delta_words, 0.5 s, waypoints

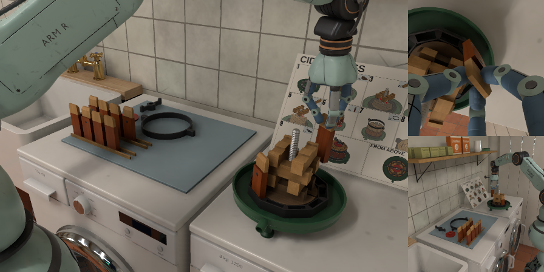R 272 314 686, 9 99 4, 79 -5 -61, 14, tips 0 -15 146, 12 7 147, -12 9 147. Base. Camera 523, 1 46 89, 100 -1 0

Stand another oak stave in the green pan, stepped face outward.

R left 5 down 26 near 20 cw 2 tipright 1 close 14t500502499i492496496m506501498
